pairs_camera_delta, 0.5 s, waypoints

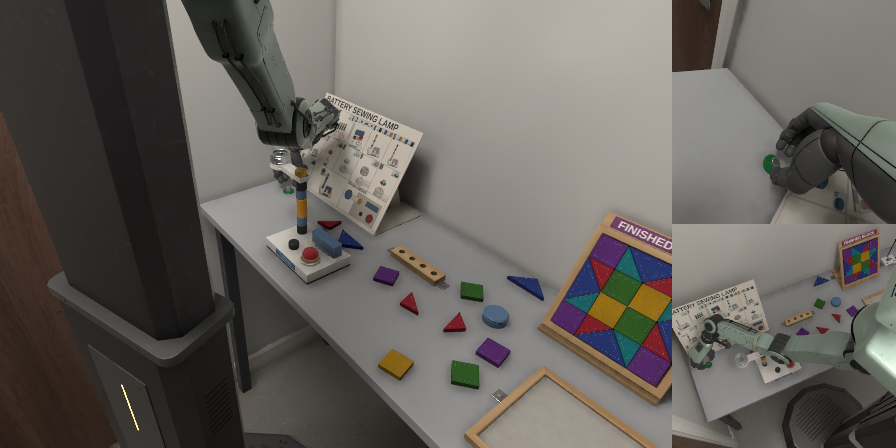R -147 -140 1418, -2 84 54, -81 -33 49, 28, tips 20 32 148, 30 80 150, 8 79 150, -13 48 80. Base. Camera 704, 2 -84 -54

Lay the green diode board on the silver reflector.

position x=-1 y=+17 z=+12 rotation rx=+0.1 ry=+0.0 rz=+0.0 grip=-13 thumb thumb_x=+0 thumb_y=+6 thumb_z=+0 index index_x=+0 index_y=-8 index_z=+0 middle middle_x=+0 middle_y=-10 middle_z=+0 ring ring_x=+0 ring_y=+0 ring_z=+0 | base forward=+0 left=+0 turn_left=+0.0
